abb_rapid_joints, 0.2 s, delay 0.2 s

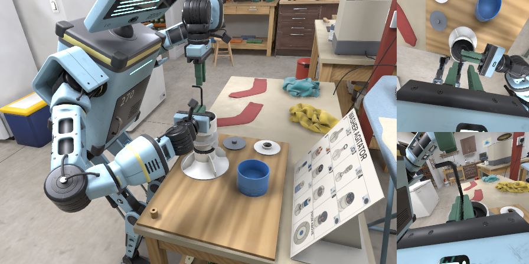R joints 67 54 -51 119 -37 38 -75, 416 -72 1019, -1 100 -1, 100 1 -1, 6. L joints 137 1 -80 84 -70 102 87, 419 -68 1123, 0 0 -100, 1 -100 0, 24. Torso joints 407. Camera 698 -890 1443, -29 81 -51, 95 31 -5
T_ROB_R: MoveAbsJ [66.8,54.5,-51.2,119.4,-37.2,38.1,-75.0], vmax, fine, tool0;
T_ROB_R: g_MoveTo 5.6;
T_ROB_L: MoveAbsJ [137.0,1.1,-80.1,84.2,-70.3,101.6,87.5], vmax, fine, tool0;
T_ROB_L: g_MoveTo 23.5;
Set_torso [406.7];

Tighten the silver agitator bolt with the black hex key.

T_ROB_R: MoveAbsJ [66.7,54.6,-51.1,119.5,-37.1,38.1,-75.0], vmax, fine, tool0;
T_ROB_R: g_MoveTo 0.3;
T_ROB_L: MoveAbsJ [134.5,2.8,-81.4,87.8,-72.0,99.2,88.5], vmax, fine, tool0;
